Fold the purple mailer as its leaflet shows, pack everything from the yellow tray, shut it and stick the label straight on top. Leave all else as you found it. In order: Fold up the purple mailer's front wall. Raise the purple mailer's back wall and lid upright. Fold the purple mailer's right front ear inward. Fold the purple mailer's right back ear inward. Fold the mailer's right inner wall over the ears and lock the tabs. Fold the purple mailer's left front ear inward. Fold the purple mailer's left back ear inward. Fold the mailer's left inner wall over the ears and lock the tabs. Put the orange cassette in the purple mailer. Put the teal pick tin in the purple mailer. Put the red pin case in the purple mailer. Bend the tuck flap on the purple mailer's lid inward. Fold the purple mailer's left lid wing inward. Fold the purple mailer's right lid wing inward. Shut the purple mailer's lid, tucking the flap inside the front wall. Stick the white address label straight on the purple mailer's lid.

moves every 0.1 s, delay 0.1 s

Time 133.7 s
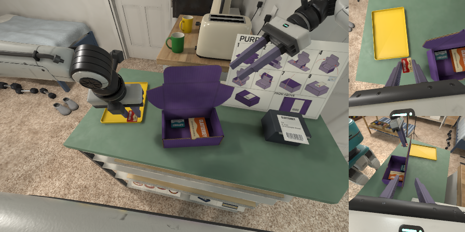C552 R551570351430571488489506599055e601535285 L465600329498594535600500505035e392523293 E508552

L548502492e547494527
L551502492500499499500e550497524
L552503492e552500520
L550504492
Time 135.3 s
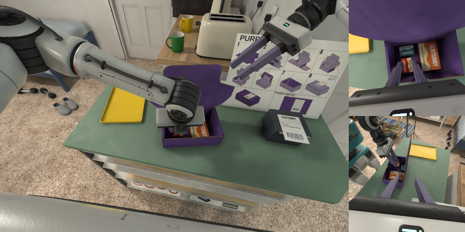C552 R551569351430571488489506599055e601534285 L504616323498594534600500506035e435528311 E508552

L500516500
L500513499500500500515
L500507499500500500512
L500502500
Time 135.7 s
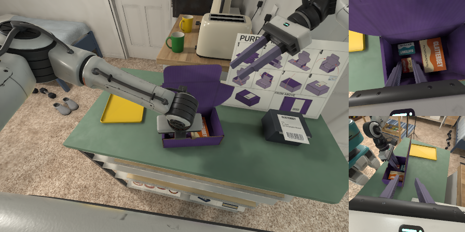C552 R551569351430571488489506599055e601534285 L504623323498594534600500506035e436533312 E508552

hold
hold
hold
hold
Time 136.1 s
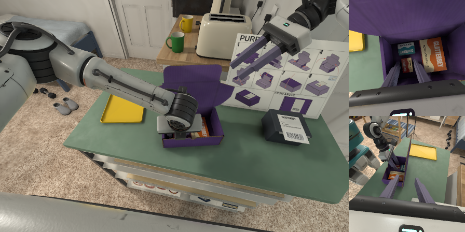C552 R551569351430571488489506599055e601534285 L504623323498594534600500506047e436533312 E508552

hold
R496505499 L500487500
R492510497501501500500 L500473500
R490512496 L501460501e496474498
R490512497501501500500 L501452501500500500497
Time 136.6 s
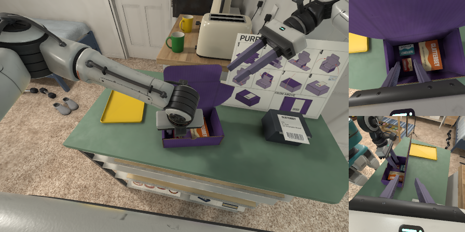C552 R549572350430571489490505599055e602536284 L504615323498594534600500505047e435530311 E508552

R490513497501501500500 L501448505499500500500
R489514497501502501500 L502449509
R489513497 L504449514498500500500
R490513497501501500500 L505450517497500500500
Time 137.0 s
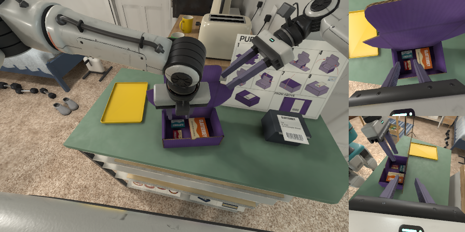C552 R544579349430571492492504600055e605541281 L505593326499594533600499505047e432519310 E508552

R489513497501501500500 L505451518496500500500e503478494
R489513496 L505451518497500500500
R490513496501501500500 L505452517497500500500
R490513497501502500500 L504456516497500500480
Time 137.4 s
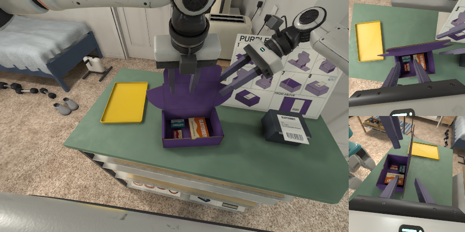C552 R540584347430571493493502600055e607544280 L507571333499596527600500505044e432510307 E508552

R491512497 L503465516
R492510497501501500460 L502474516499500500500
R495505499501501500460 L501484520
R498502500500500500460 L500490524
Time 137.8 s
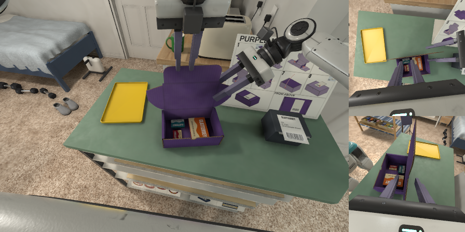C552 R536589346430571496495501600055e608548278 L508557340499597524600500505026e437505306 E508552

L499496524e508498500
R500500500500500500460 L499501522
R500500499500500500472 L499506517
L500512511
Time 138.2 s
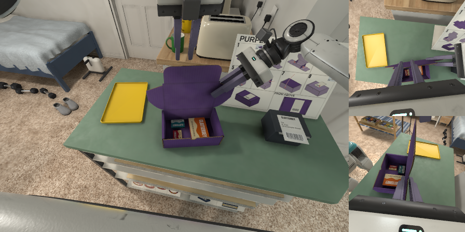C552 R536589346430571496495501600015e608548278 L508556350499597524600500505026e440505306 E508552

L500517505
L500520501
R500500501 L500513499
L500505499
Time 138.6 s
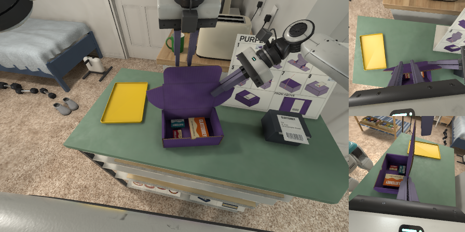C552 R536589346430571495495501600003e608548278 L508563352499597524600500505026e440508307 E508552

hold
hold
L500500491
L501500481501500500500
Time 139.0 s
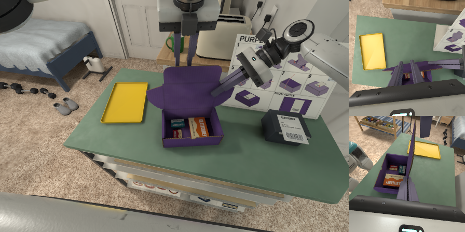C552 R536589346430571495495501600002e608548278 L508564351499597524600500505026e440509307 E508552

L501502477502500500500
L501505477502500500500e493495498
L501511478502500501500
L501516480502500501500
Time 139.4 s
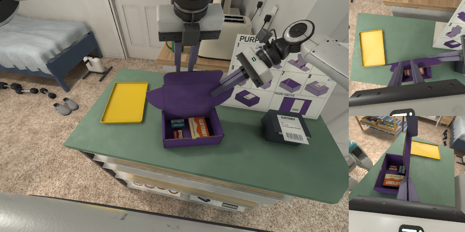C552 R536589346430571495494500600003e608548278 L509564342499596528600499506026e436508307 E508552

L502521484502501500500
L501523487502501500500
L501524491502501501500
L500522495
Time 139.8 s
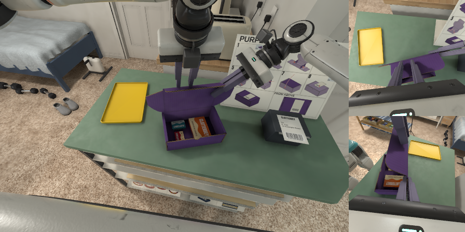C552 R536589345430571495493500600005e608548278 L509572337499594534600499505026e434509307 E508552

L500504500498500501500
L499486503495500500500
L498480505495501499500
L497482506496503498500
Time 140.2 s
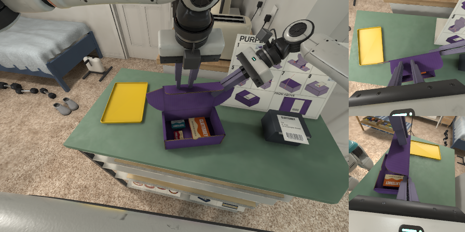C552 R536589346430571495493501600003e608548278 L509570337499595532600500505026e435509307 E508552

L492485505497508496500
L486488502497512493500e467501495
Re502497499 L482489500497514491500
L481488500498516491500
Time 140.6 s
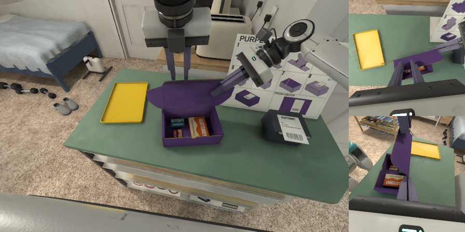C552 R536589346430571495495501600003e608548278 L504564338510596526599492492026e426509306 E508552

L481489501499517492500
L481491503500517492504
L482495505502517493500
L484499507505517494507
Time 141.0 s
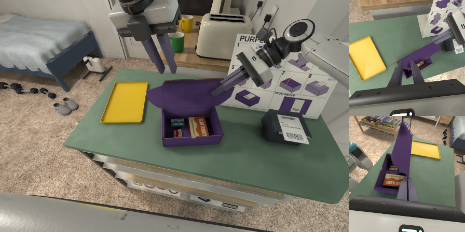C552 R536589346430571495495501600003e608547278 L496560339528594521592480467026e409514302 E508552

L486502509507517496500
L486504511509516497505
L487506512510515497500
L488508512511515497505
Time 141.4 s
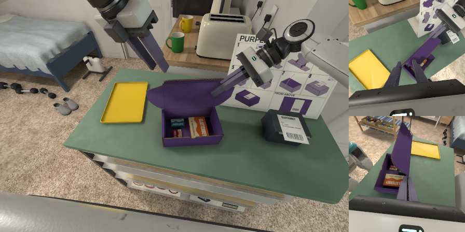C552 R536589346430571495495501600002e608547278 L490561344540589523579479443038e398521298 E508552

L490508513512515497500
L490508514512515497505
L489509513512514498500
L489509513512514498504
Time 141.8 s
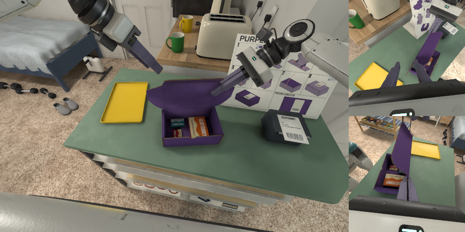C552 R536589346430571495495501600002e608547278 L485564349549583528563488423048e390528293 E508552

L490508513512515497500e487509488
L489509513512515497505
L489510512512514497500
L490513512512514497504
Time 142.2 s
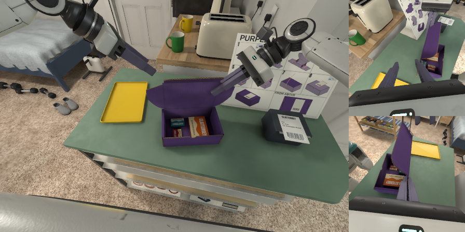C552 R536588346430571495495501600002e608547278 L480568355559575530544501410057e384532288 E508552

L491518511512514496500
L493525510511512495500
L497532506508508495500
L501537503504504495500
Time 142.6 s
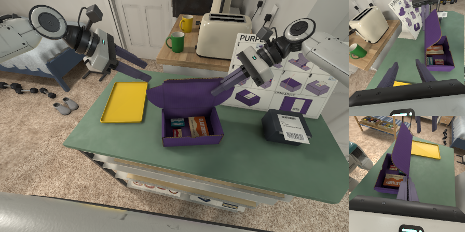C552 R536588346430571495495501600002e608547278 L477577359569566529527514405061e381539284 E508552

L504538500502502495500
L504534499501501495500
L502520499
L501506500500499499500
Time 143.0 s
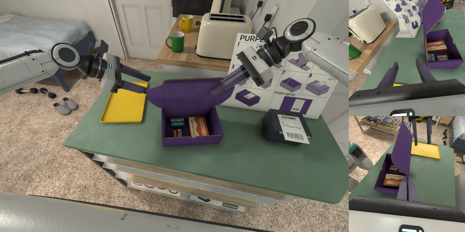C552 R536588346430571495495501600002e608547278 L478592359575560529525515404061e380548281 E508552

hold
hold
L501500489499502500500
L503500477497504500500e494494493
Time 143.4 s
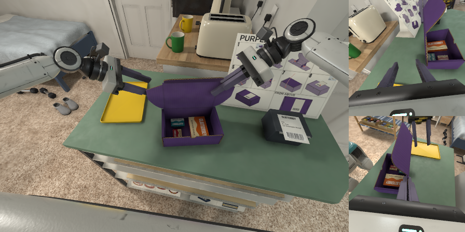C552 R536588346430571495495501600002e608547278 L478593359575560529525515404061e380548281 E508552

L506500472496505500500
L509499473495506500500
L513500477495506499500
L518499482495507499500
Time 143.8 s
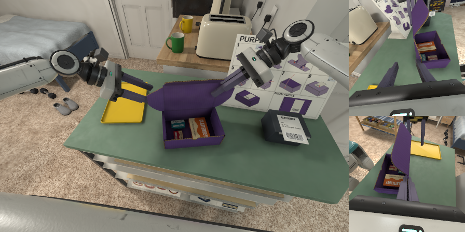C552 R536589345430571494493501600003e608547279 L481594348576561520518509402060e378548279 E508552

L524499487494507499500
L527498494495506499500
L527498497496504499500
L526498498497503499500
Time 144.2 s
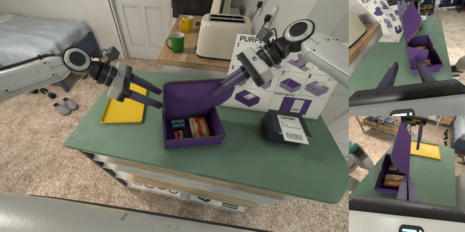C552 R536589346429571494493501600003e608547279 L490594343578562508509502400060e383549284 E508552

L525498499498503499500
L522499500498502499500e514501513
L513500501e508498508
hold
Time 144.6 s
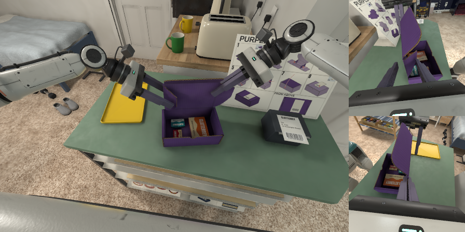C552 R536589346430571496495501600003e608547278 L500593343579562503505499400061e389551290 E508552

hold
L500500500500500500460
L500500500500500500460
L500500501500499500460
hold
L500500500
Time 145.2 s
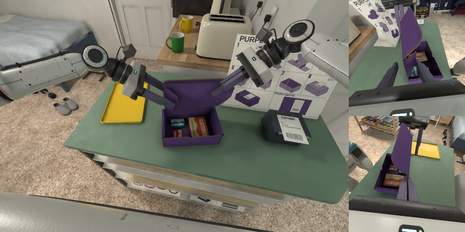C552 R536589346430571496495501600002e608547278 L500593343579562503505498400061e390550291 E508552

L500500500501500500468
hold
L500500500500500500497
hold
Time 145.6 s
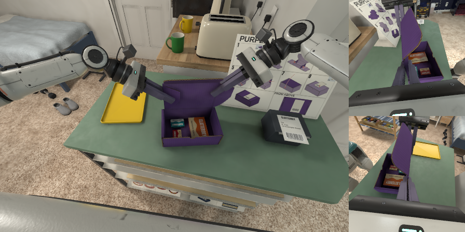C552 R536589346430571495495501600003e608547278 L500593343579561504505499400011e390550291 E508552

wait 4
L500500500500500500505
hold
hold
hold
L500500500500500500505
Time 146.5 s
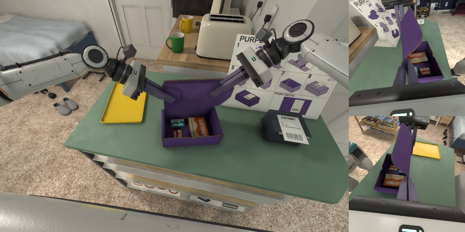C552 R536589346430571495495501600002e608547278 L500593343579561503505499400013e390550291 E508552

L500500500500500500497
hold
L500500500500500500496
hold
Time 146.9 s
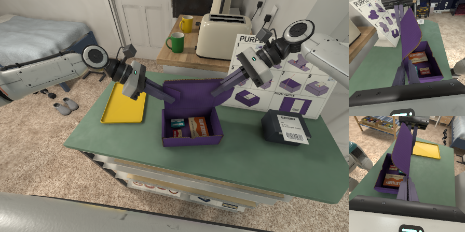C552 R536589346430571495495501600002e608547278 L500593343579562503505499400010e390550291 E508552

L500500500
L500500500500500500540
L500500500500500500540
L500500500500500500540
L500500500500500500540
L500500500500500500540
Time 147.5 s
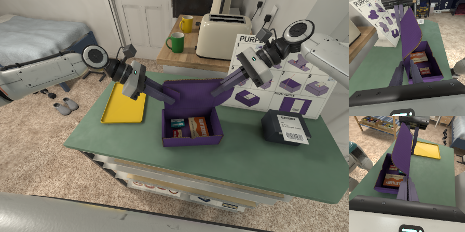C552 R536589346430571495495501600002e608547278 L500593343579562503505499400033e390550291 E508552

hold
hold
hold
hold
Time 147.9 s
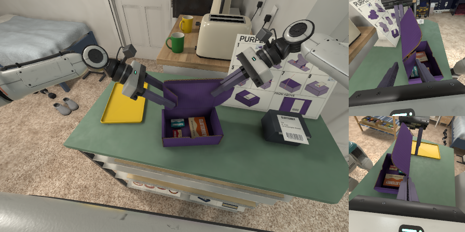C552 R536589346430571495495501600002e608547278 L500593343579562503505499400062e390550291 E508552

hold
L498500500
L489500500
L478500501500499500500
L472500500
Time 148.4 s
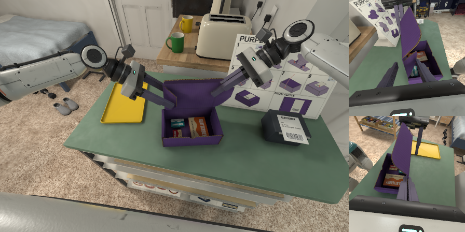C552 R536589346430571496495501600002e608547278 L498593343579562503505499400062e389550290 E508552

L470500498
L474500496499500501500
L479501495499500502500
L486503491499500507500
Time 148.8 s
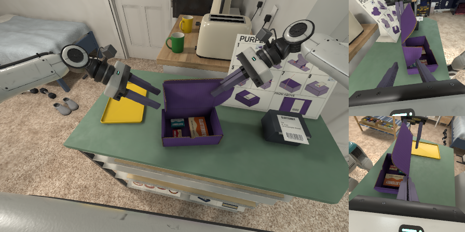C552 R536589346430571496495501600002e608547278 L486593342578562504506499400062e383549284 E508552

L492505487500500512500
L497506484500501516500
L501506483499501517500e507484512
L503506482499500518500e512485516
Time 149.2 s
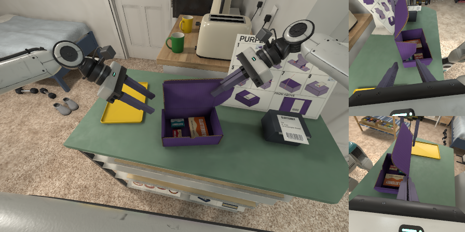C552 R536589346430571496495501600002e608547278 L482595337568574503506499400062e381546283 E508552

L503506482499500519500e515487518
L503507482499500519500
L503507482499500519500
L505509483499500517500
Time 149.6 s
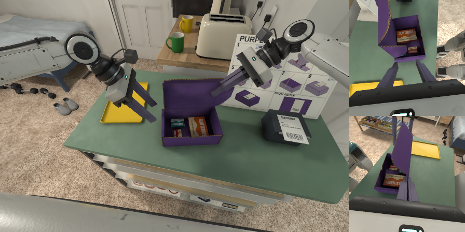C552 R536589346430571496495501600002e608547278 L483598329545589502506500400062e387540290 E508552

L507512486499501513500
L508516491499501508500
L509518495
L506517497
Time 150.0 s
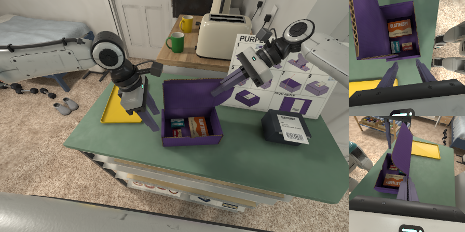C552 R536589346430571496495501600002e608547278 L486603323526597501505500400062e397538298 E508552

L503513499
L501512500
L500511500
L499511499
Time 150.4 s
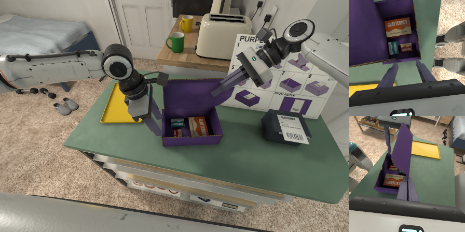C552 R536589346430571496495501600002e608547278 L488608323526597502505500400061e398541299 E508552

hold
hold
R500500501499500500540
R502500501499500500540 L498511500
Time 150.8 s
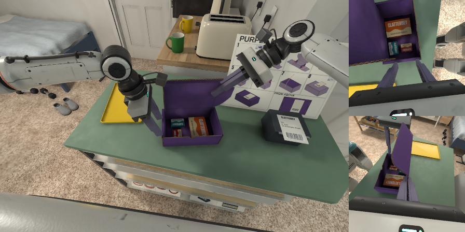C552 R536589346430571496495501600002e608547279 L488608323527596502505500400061e398541299 E508552

R514500502500500501540
R528500503501501502540
R542500506502502503540
R545501505501501503540 L497510498500500503500
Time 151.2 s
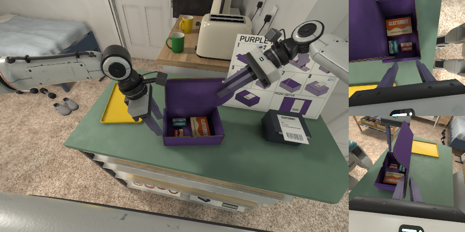C552 R544589347429570497496500600028e610547277 L488609324528596501506500400061e398541299 E508552

R536501505501501502523
R526501506502502502500
R519502511503503502500e502500498
R513503517504505503500e500499501
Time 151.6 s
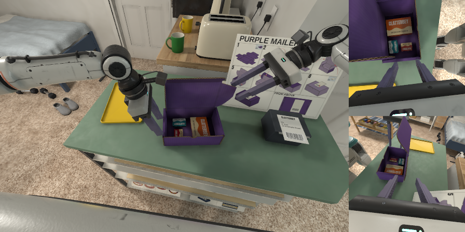C552 R558589349426567501499497600062e613548274 L488609324528596501506499400061e398541299 E508552

R505502523505506503500
R501503526505507503500
R498503525505507503500
R495504522505506503500
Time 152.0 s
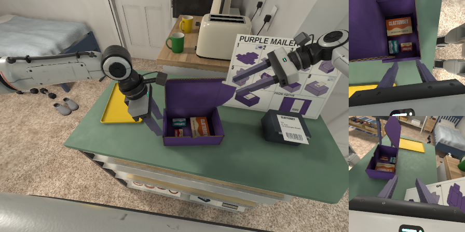C552 R560591359423563513508490599062e612549275 L488609324528596501506499400062e398541299 E508552

R490504516504505502500
R486505510502504501500
R481505504
R478505501
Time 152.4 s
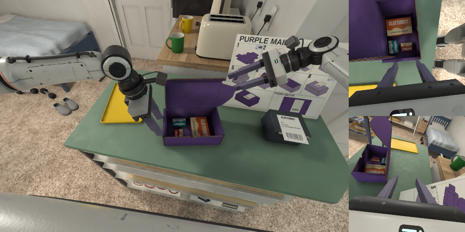C552 R556592364423560520515486598062e610552276 L488609324528596501506499400061e398541299 E508552

R485504500501500500500
hold
hold
hold
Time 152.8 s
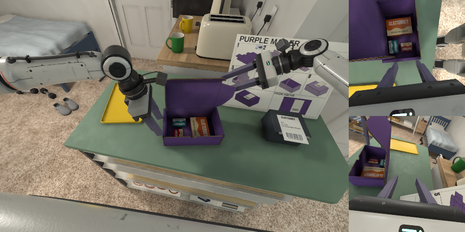C552 R551593364423560521515485598062e610554275 L488609324528596501506499400061e398541299 E508552

R506501499500502500500 L496501498
R512501497500503500500 L497493498
R510500497 L502489500501502501500
L506491502
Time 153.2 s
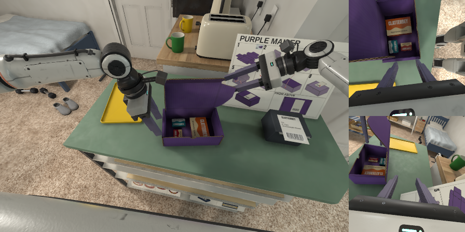C552 R554593363423560523518485597062e612554273 L487607323526596501506499400062e398541299 E508552

L505500503501502501500
L505506502500502501500
L503509501
L501509500
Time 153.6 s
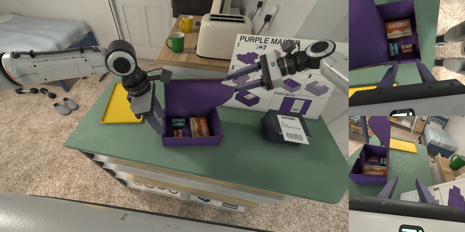C552 R554593363423560523518485597062e612554273 L490607324526597500503500400062e400540300 E508552

R500500500 L500509500
L499512500500500500500
L499513500
hold
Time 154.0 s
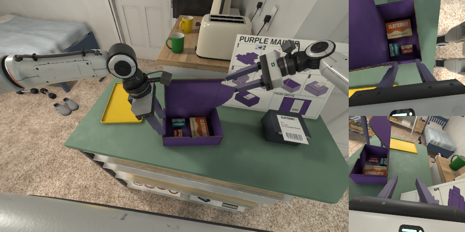C552 R554593363423560523518485597062e612554273 L490608324527596501503501400062e400541301 E508552

hold
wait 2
R501502503
hold
R500501502
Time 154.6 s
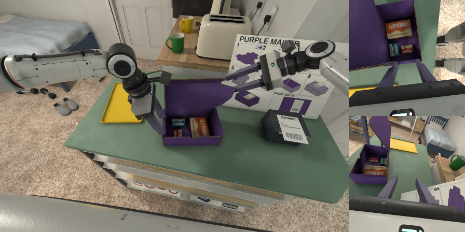C552 R554594364423560523518485597062e612554274 L490608324527596501503500400062e400541301 E508552

hold
hold
R499501490498499500500e508497493
R497501478497497500500e513497489
R496501474496495500500
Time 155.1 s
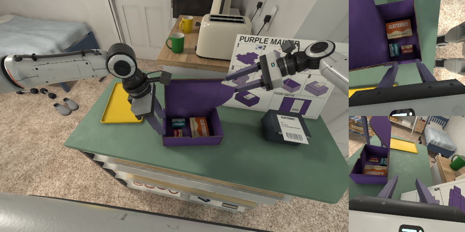C552 R554593362423560522517486598062e613553272 L490608324527596501503500400062e400541300 E508552

R492501474495494500500
R488501478494493500500
R484501483494493500500
R477500488495493501500
